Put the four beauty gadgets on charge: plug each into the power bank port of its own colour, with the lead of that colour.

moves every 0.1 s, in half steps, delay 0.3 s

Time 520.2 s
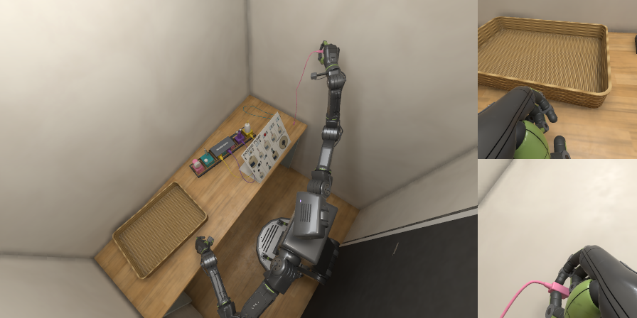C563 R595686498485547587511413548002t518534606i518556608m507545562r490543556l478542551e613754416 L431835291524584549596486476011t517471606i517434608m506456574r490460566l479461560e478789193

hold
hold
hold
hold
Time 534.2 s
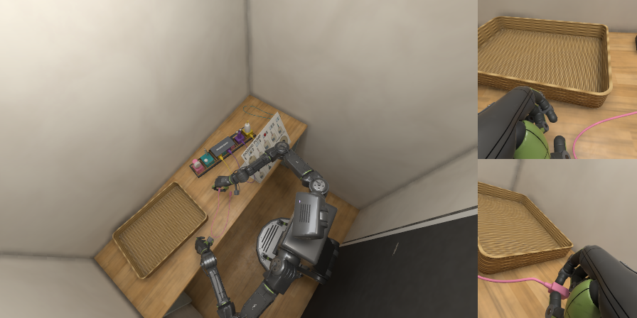C563 R446822362471595485405473513002t518533607i519556608m507545562r490543556l478542551e547787409 L431835291524584549596486476011t517471606i517434608m506456574r490460566l479461560e479789193

R472562524498510482500
R478560518496512486500e466516464
R482556516494512490500e470516466
R488548512496508492500
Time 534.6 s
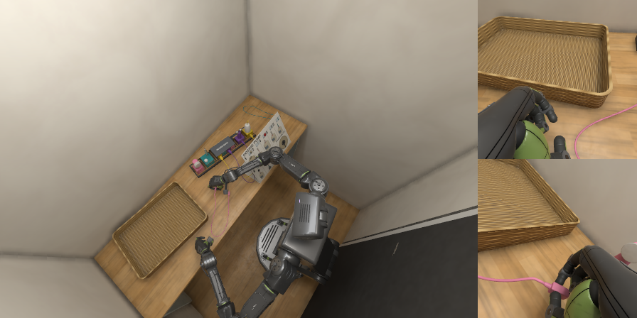C563 R437838369489599488402491518002t518533607i519556608m507545562r490543556l478542551e538789402 L431835291524584549596486476011t517471606i517434608m506456574r490460566l479461560e479789192

R494538506496506496500
R498530502498504498500
R502522502
R504514500500502500500
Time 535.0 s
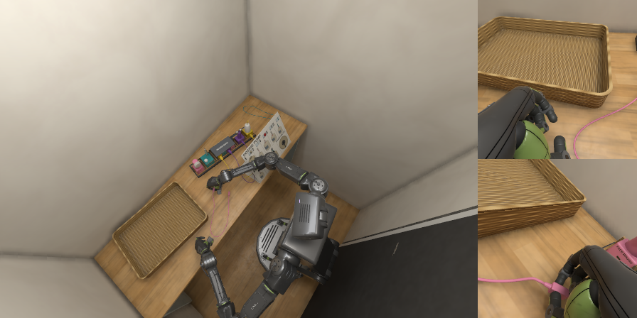C563 R433851372497599485403501525002t518533607i519556608m507545562r490543556l478542551e532793395 L431835291524584549596486476011t517471606i517434608m506456574r490460566l479461560e479789192

R502508502t499514493i503485488
hold
hold
hold
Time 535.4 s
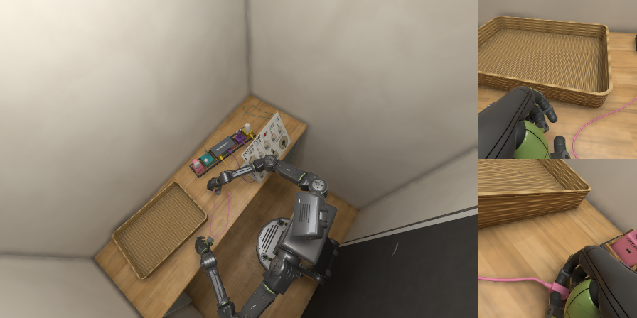C563 R433857373499599484404503527002t518533607i519556608m507545562r490543556l478542551e531796392 L431835291524584549596486476011t517471606i517434608m506456574r490460566l479461560e479789192

hold
hold
R506498502
R508498504
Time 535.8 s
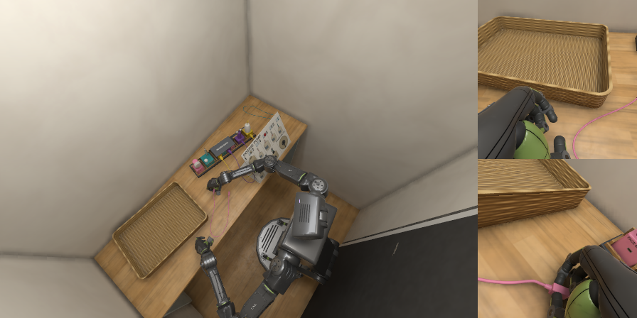C563 R432857373498599484404503528002t516534607i520556607m507545562r490543556l478542551e531796392 L431835291524584549596486476011t517471606i517434608m506456574r490460566l479461560e479789192

R506498502
hold
Rt503514493i502485490
hold
R504500500502500506500
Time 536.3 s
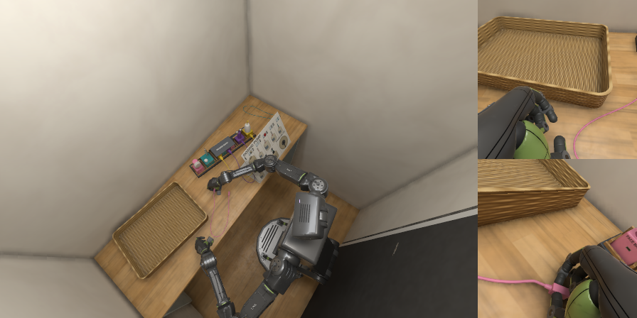C563 R433857373498599484404503528002t516534607i520556607m507545562r490543556l478542551e531796393 L431835291524584549596486476011t517471606i517434608m506456574r490460566l479461560e479789192

R504502500504500516500
R504504500504500514500
R504498500498500492500
hold
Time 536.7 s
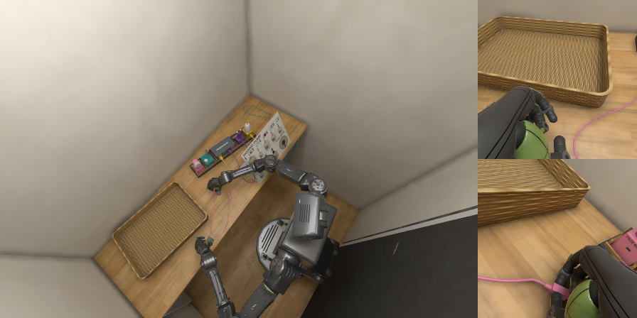C563 R433857373497599484404501528002t517533607i519556608m507545562r490543556l478542551e532796393 L431835291524584549596486476011t517471606i517434608m506456574r490460566l479461560e479789192

hold
hold
hold
hold
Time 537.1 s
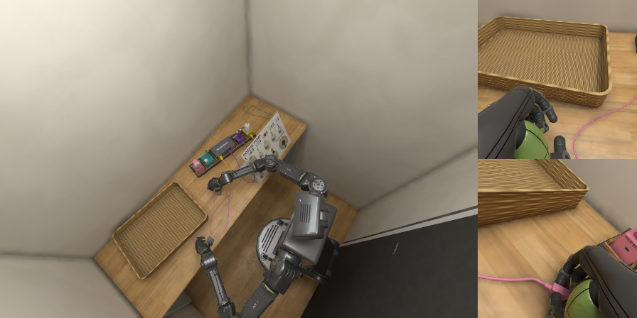C563 R433858373497599485404501528002t517533607i519556608m507545562r490543556l478542551e532796393 L431835291524584549596486476011t517471606i517434608m506456574r490460566l479461560e479789192

hold
R502496500
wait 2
Rt501508496i501492495 Lt500498499i500502499
Rt500501500i500499500 Lt501493498i501506498m500500498r500500498l500499498
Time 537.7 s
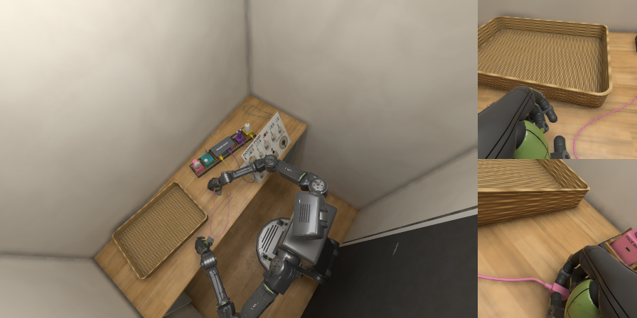C563 R433857373497599485404501528002t517533607i519556608m507545562r490543556l478542551e532796393 L431835291524584549596486476011t517471606i517434608m506456574r490460566l479461560e479789192

Rt500498500i500502500 Lt500497499i500503499m501500500r500500499l500500499
Rt500495500i500504500 Lt501493498i501507497m500500498r500500498l500500498
Rt500494499i499508499m500499503r500499502l500499501 Lt500503501i500498501m500500501r500500501l500500501
Rt500497500m500499506r500498506l500499503 Lt500504502
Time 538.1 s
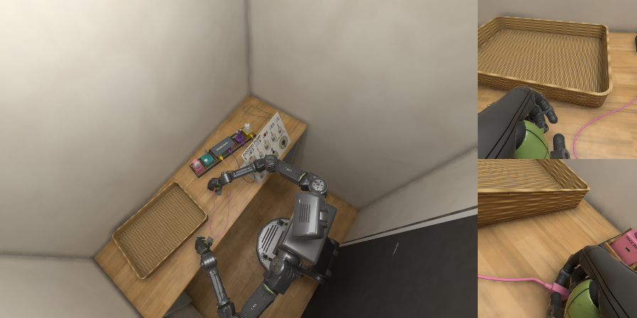C563 R433857373497599485404501528003t517533608i518556608m507545562r490543556l478542551e532796393 L431835291524584549596486476005t518467605i518438607m506457573r490460565l479461559e479789192

Rt500501499i499503500r500499504l500499503 Li499496502
Rt501502500m500500506l501498504
Rm499500506r500499505l501499505
hold
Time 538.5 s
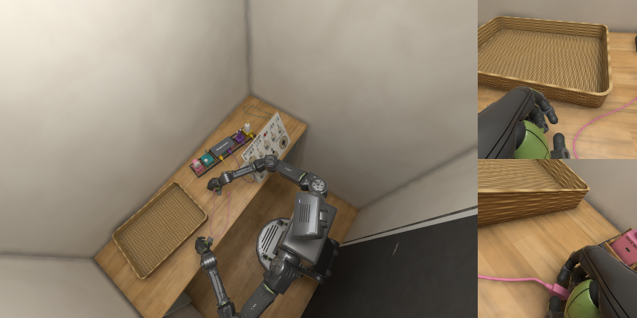C563 R433857373497599485404501528011t517528607i518564607m507544567r490541560l478541553e532796393 L431835291524584549596486476007t518469606i518437607m506457574r490460566l478461559e479789192

R504494500t500501500m500500502r500499504l500500502
R504488500m500500501l500500501
R502476502m500500501
R502464502l500500501
